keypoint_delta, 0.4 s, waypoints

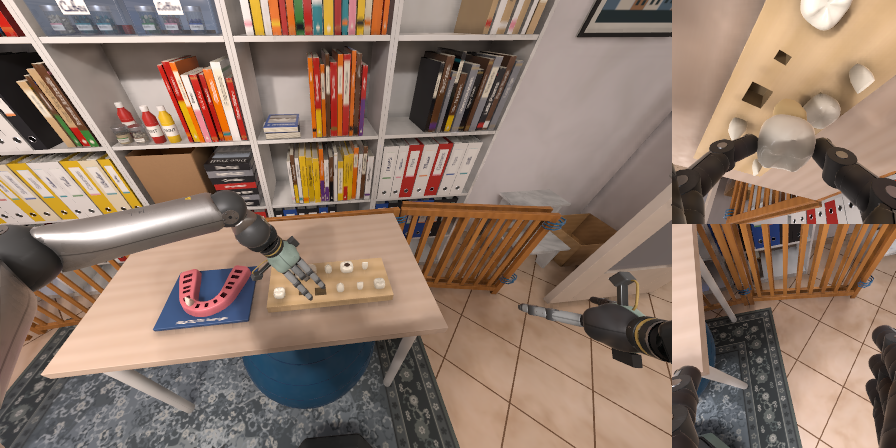R 505 479 255, 9 73 67, 100 -5 -8, 126, tips 0 -75 145, 23 74 147, 0 74 147, -23 74 147. L -107 563 432, 35 91 23, -56 1 83, 38, tips 0 29 145, 23 -94 137, 0 -27 146, -23 -94 137. Base. Camera 1441, 0 66 75, 100 0 0

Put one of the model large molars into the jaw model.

R500500500500500500500500500 L419497504462501503473501557t500496499i500500500m500506499r500500500 B500500500
